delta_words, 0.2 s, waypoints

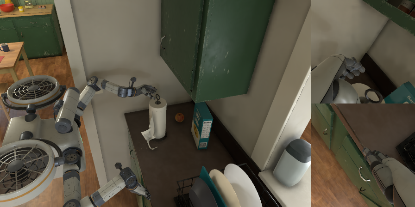R -121 1092 630, -35 90 -27, 71 44 55, 29, tips 56 104 74, 27 144 97, 4 153 102, -18 145 98, -39 120 89. L -4 839 1220, 90 44 -9, -9 -2 -100, 76, tips 15 -1 124, 21 -92 125, 4 -93 125, -13 -93 121, -28 -94 108. Camera 2107, 0 60 80, 100 -1 0

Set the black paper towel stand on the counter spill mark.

R right 0 close 1t500501500i500499500m500499500r500500500l500502497 L left 3 up 1t500500500i500499500m500500499r500500501l500500500
